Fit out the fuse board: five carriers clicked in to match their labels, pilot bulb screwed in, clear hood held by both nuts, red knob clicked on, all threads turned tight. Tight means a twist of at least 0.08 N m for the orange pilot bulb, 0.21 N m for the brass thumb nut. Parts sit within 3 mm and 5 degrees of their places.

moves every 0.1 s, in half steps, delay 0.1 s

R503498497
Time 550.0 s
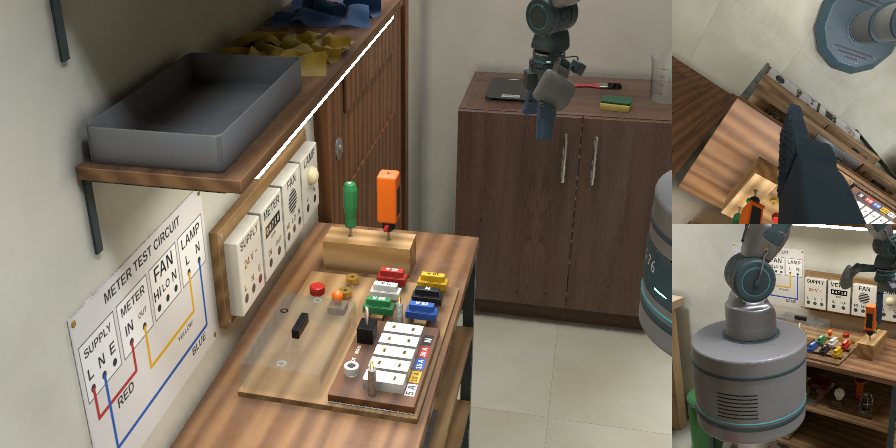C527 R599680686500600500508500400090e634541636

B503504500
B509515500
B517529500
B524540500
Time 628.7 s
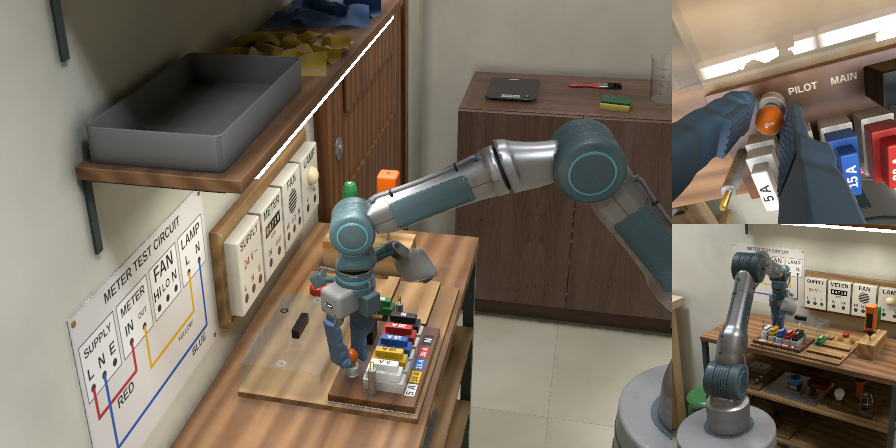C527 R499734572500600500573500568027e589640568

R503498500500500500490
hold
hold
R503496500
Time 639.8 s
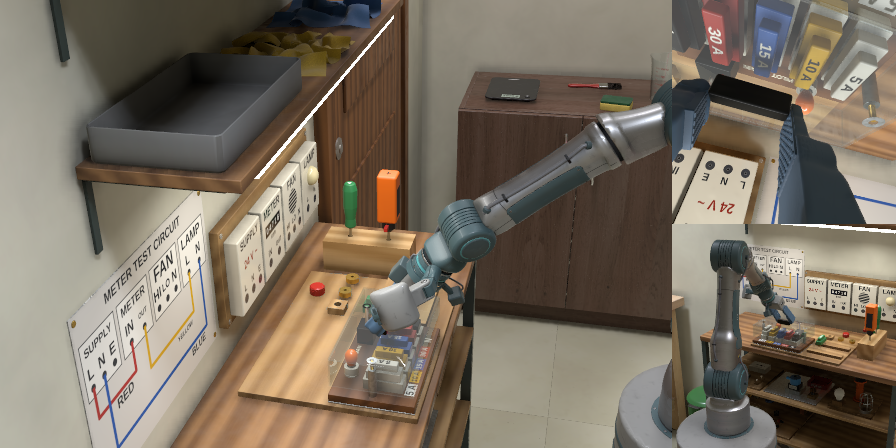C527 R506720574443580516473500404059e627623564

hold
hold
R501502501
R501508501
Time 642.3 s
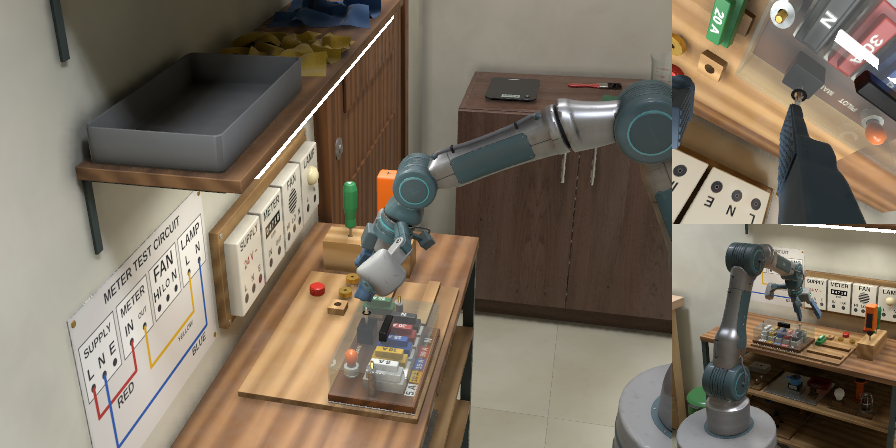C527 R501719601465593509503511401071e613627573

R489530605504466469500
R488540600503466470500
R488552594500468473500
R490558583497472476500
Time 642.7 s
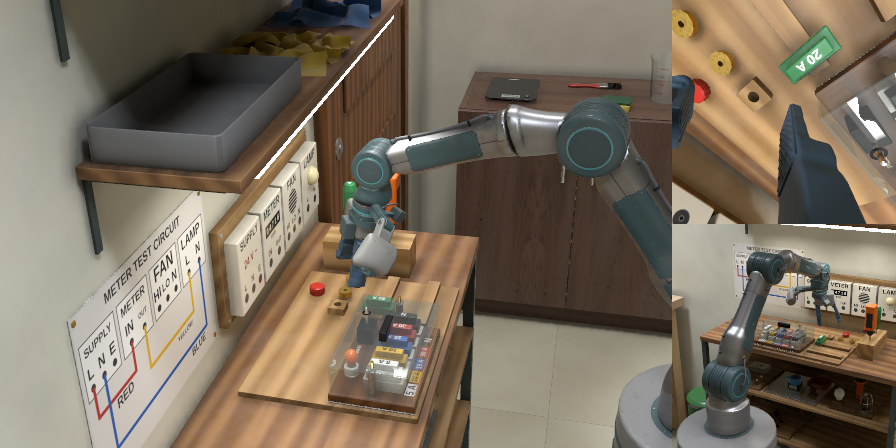C527 R498727623485599504530508405071e596638585

R491552570497476479500
R494540551499482486500
R497526533501488490500
R500512518
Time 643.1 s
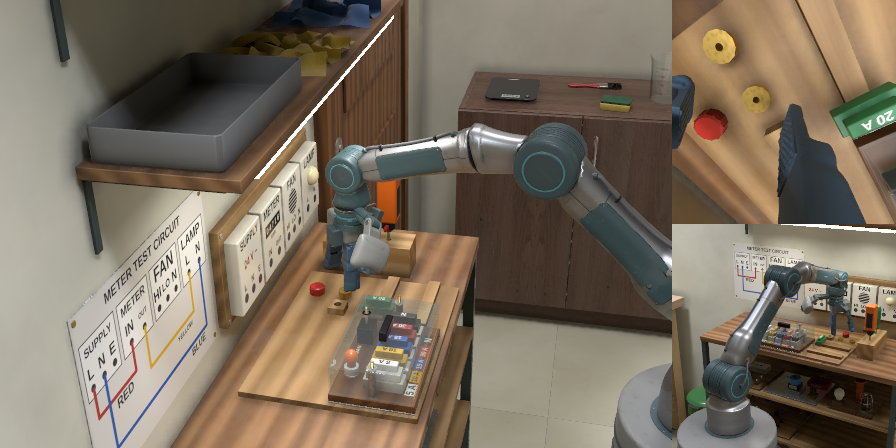C527 R496737636498600500546501411071e583652596

R499504510501498499500
R502500504
hold
R503498497500500500500
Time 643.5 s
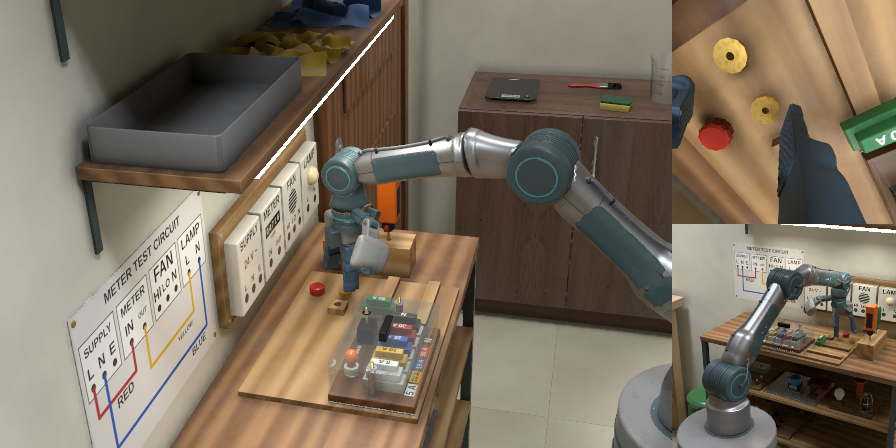C527 R496739638500600500547500412071e581655598

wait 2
R501496499
R501498499500500500465
R500508500
R500520500500498500500
R500526500
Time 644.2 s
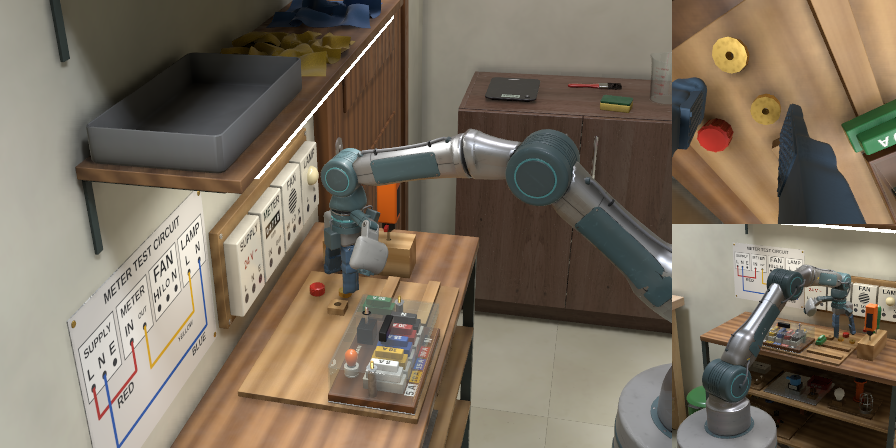C527 R496740638500600500547500412052e580656599

R500522500
R499514501
R499508501
hold
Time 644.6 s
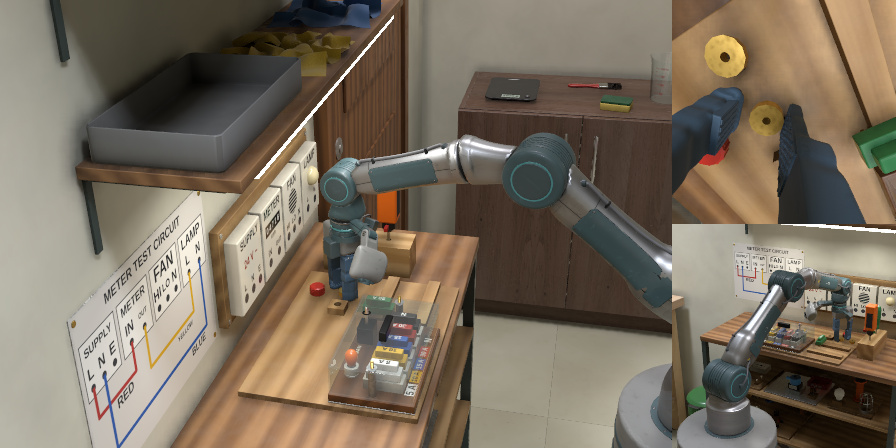C527 R495745639500600500548500412036e579658599

hold
hold
R503498500500500500484
hold
hold
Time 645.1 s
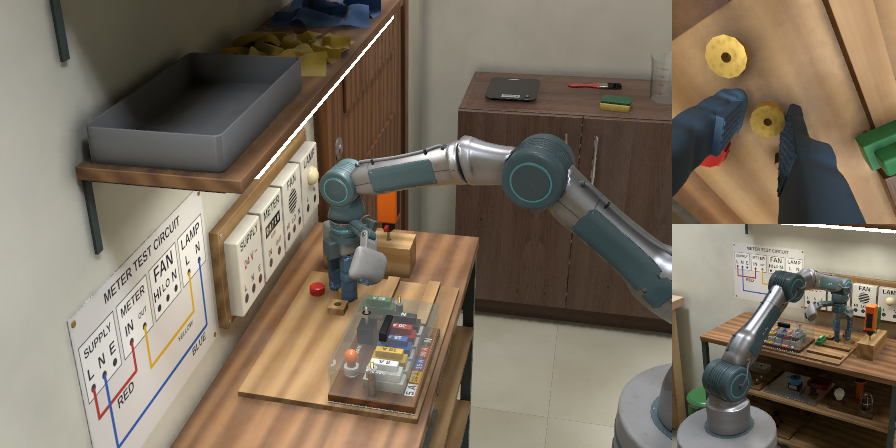C527 R495745639500600500548500412027e579658600

R503498497
R504486496
R504468493500496500500
R505446480501484501500
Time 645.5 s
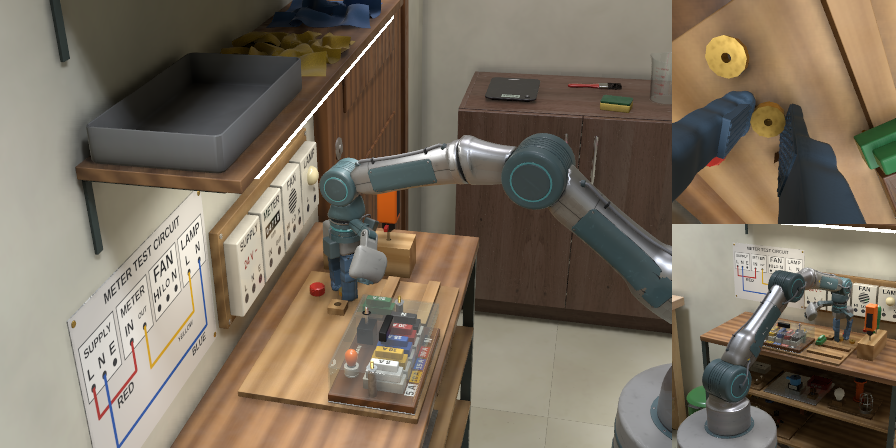C527 R495744639500600500548500412026e579658599

R506436457500466500500
R511432434501446499500
R514436416501430499500
R515442403500420500500
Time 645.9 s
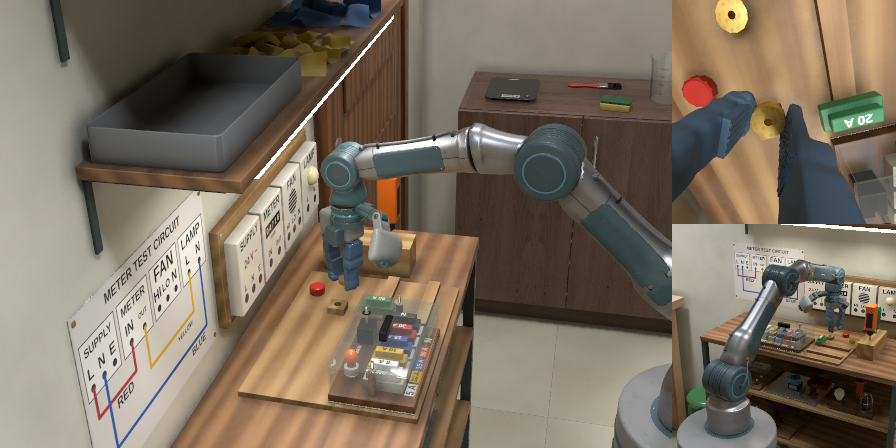C527 R496733632500600500567500425026e583652594

R516448399499414499500
R516458396499410499500
R517468391500408497500
R517476389500406497500
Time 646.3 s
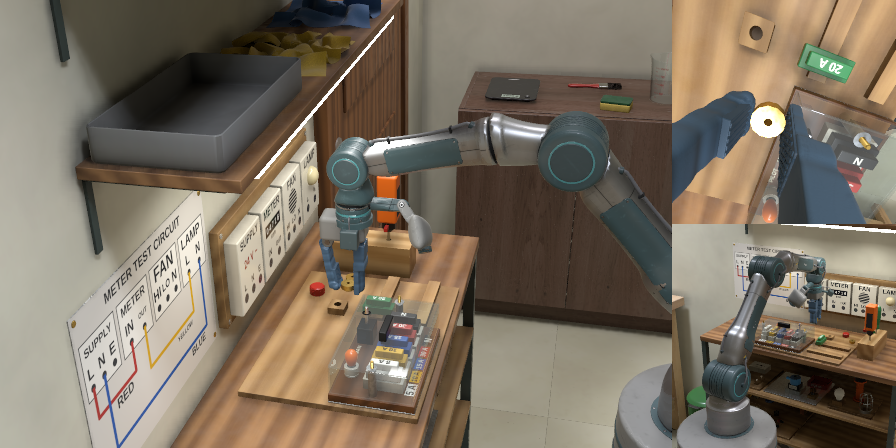C527 R499723609500600500599500485026e589643584

R517484386499404499500
R515488387499404499500
R517488389500404500500
R517488389500404500500
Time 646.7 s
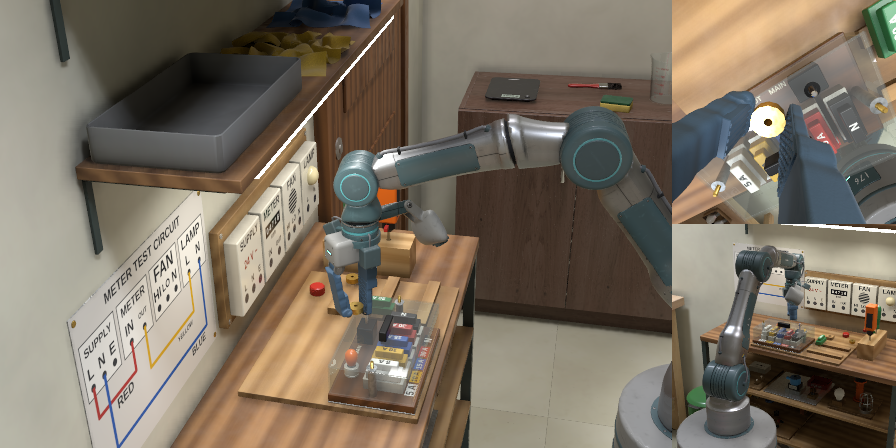C527 R502720589500600500590499544026e594638574

R518490387499406499500
R516494399499416499500
R511500419497432500500
R508506446497452500500
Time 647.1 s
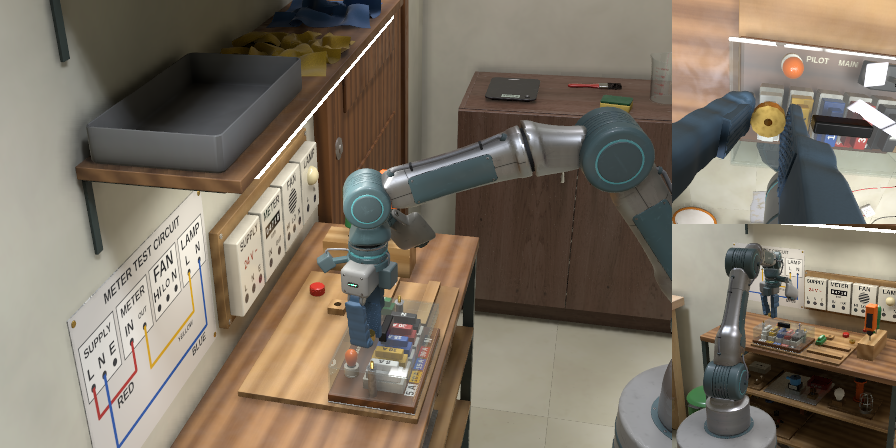C527 R505719566501600501544499590026e598635565

R506510470499474501500
R504510487500488500500
R504506496
R503504497500498500500
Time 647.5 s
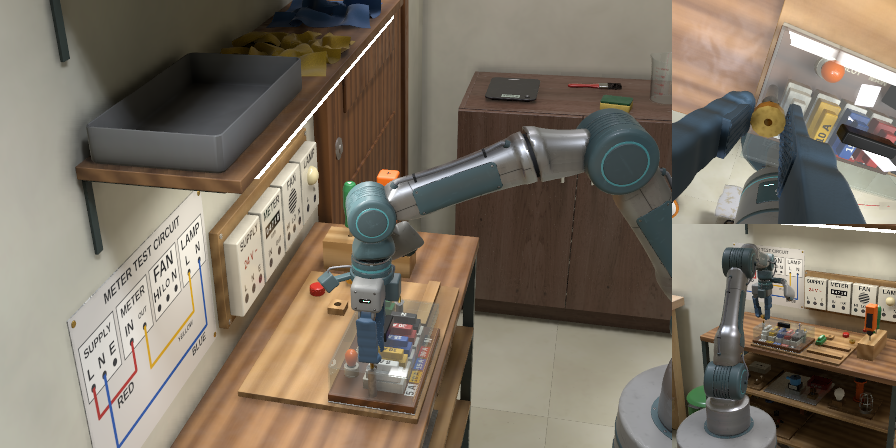C527 R506721558500600501521499598026e598634562

hold
hold
hold
R501500501499500501500
R500504500
